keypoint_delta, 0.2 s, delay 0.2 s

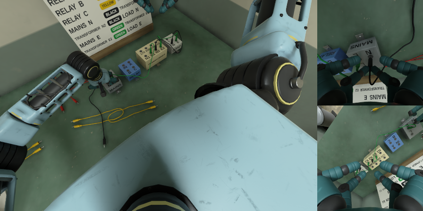R -8 265 466, 1 100 0, -100 1 5, 33, tips 19 -24 109, 19 24 109, -19 17 131, -19 -17 131. L -263 508 334, -13 93 34, -94 0 -34, 32, tips 19 24 109, 19 -24 109, -19 -9 129, -19 9 129. Base. Head -40 68. Camera 595, 0 93 38, 100 0 0

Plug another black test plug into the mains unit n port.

R500500500500500499500500499i500500500m500500500r500501499 L500517501504500500495500497t500500500i500500500m499510496r498491496 B500500500
